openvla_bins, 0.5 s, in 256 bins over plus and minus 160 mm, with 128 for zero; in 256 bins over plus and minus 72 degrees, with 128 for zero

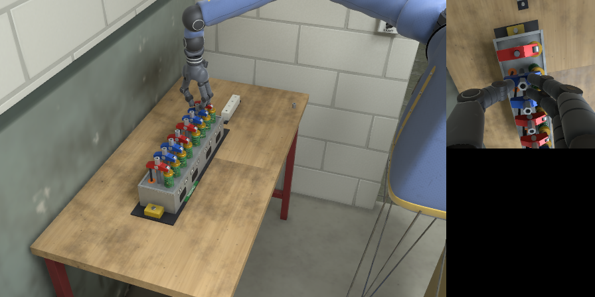R -107 -180 1850, 0 81 59, 84 32 -44, 22, tips 0 -23 177, 15 22 178, -15 22 178. Base. Camera 1162, 0 -80 -60

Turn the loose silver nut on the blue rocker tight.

128 128 127 129 84 96 22 128 131 128 128 125 128 128 125 128 128 128 128
